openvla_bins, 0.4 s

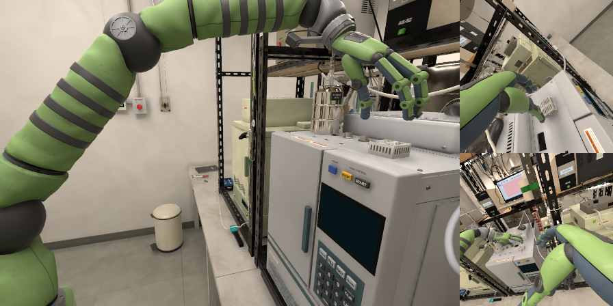R 21 -162 63, 4 42 91, 100 -5 -2, 118, tips 15 -28 141, 23 110 144, 6 110 144. L 271 -82 420, 32 89 31, -36 -19 91, 67, tips 16 -33 147, 24 -114 143, 6 -115 144. Camera 1363, -1 -97 -25

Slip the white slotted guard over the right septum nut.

128 128 128 128 128 128 255 128 128 128 128 128 128 128 128 128 128 128 128 130 128 128 145 128 128 128 128 128 128 128 128 128
